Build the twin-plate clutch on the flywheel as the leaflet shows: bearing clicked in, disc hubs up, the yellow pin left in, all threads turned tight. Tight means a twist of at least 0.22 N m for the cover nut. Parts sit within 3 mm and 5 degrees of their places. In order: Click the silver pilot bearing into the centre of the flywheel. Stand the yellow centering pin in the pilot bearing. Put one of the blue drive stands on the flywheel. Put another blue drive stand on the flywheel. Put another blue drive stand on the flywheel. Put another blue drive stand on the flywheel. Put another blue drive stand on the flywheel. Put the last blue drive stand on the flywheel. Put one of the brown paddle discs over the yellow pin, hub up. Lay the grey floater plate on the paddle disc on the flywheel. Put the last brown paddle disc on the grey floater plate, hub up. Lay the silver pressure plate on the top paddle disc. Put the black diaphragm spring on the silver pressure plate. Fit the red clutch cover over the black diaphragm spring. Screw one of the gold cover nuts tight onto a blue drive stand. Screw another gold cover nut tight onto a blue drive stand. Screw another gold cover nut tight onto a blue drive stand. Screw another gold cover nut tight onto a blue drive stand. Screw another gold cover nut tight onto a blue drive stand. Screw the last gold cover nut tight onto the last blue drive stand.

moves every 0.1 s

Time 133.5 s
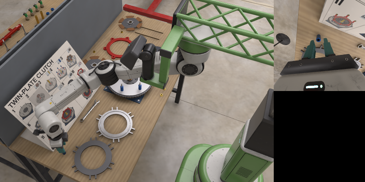C551 R405802399500600500491500600030e463726455

R499517498
R500515499
R500512500499500501500
R500509500
hold
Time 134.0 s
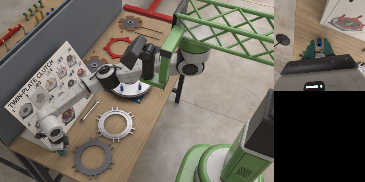C551 R405810399500600499490501600030e464730453

R500501500
hold
R500500500500500500470
hold
hold
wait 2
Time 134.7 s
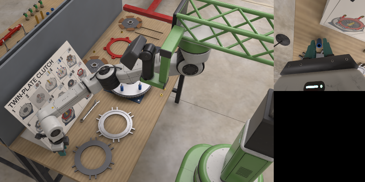C551 R405810399500600499490501600022e464730452

hold
hold
hold
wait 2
R505489499
R511479502
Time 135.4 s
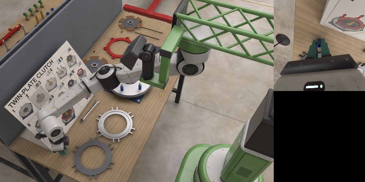C551 R405809398500600499490501600016e464730453

R517475516e501494537
R522479532e506498550
R524483543
R524486548
R523489549
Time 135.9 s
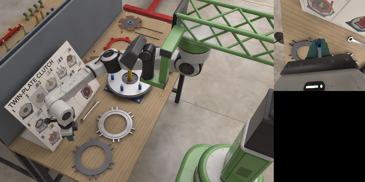C551 R416799414499600499490501600016e468727479

R523489550
R523489550
R523489550
R523489549
R523489550
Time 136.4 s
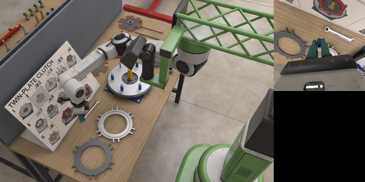C551 R428793440499600499490501600016e480725504

R523489550
R522489549e534495537
R522489549e536494535
R522489549e537493532
R523489549e539492530
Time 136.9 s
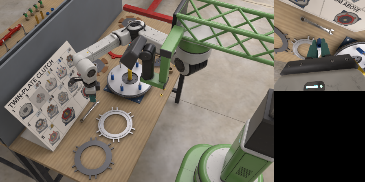C551 R439787466499600499490501600016e499721524

R523490549e541493528
R523490549
R522489549
R522489549
R523489549
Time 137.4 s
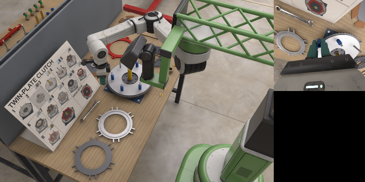C551 R451782492499600499490501600016e521716537

R523489549
R522489548
R522489549
R522489549
R522489549e536493505
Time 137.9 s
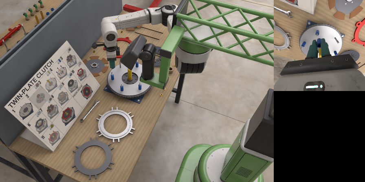C551 R463776517500600499490501600016e542711543

R522491547e533495503
R519503541e526501501
R515515532e517508499
R508520518
R503517507501500500500
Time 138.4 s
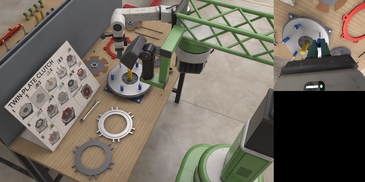C551 R472779536500600499490501600016e554712543

R500511501
R500504500
hold
hold
R499504499
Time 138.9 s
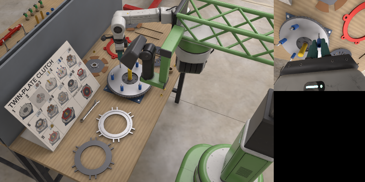C551 R472782536500600500490500600016e554714543

R499508499
R499512499
R500515500
R500522500
R500526500
